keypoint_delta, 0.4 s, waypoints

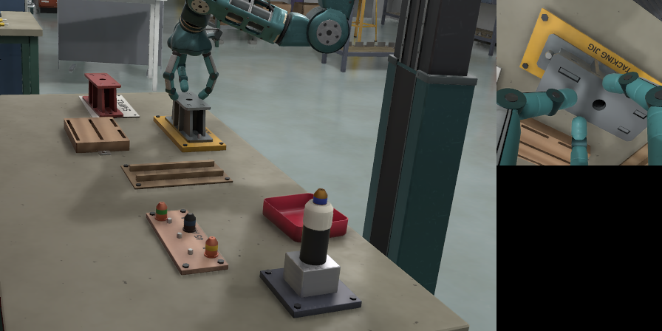R -113 363 1506, -3 100 8, 38 8 -92, 40, tips 0 -12 145, 32 18 153, -32 18 153. Base. Camera 461, 3 33 94, 100 -8 0

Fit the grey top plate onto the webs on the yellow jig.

R500492500476494560525505440t500450508i523514500m476514500 B499500500
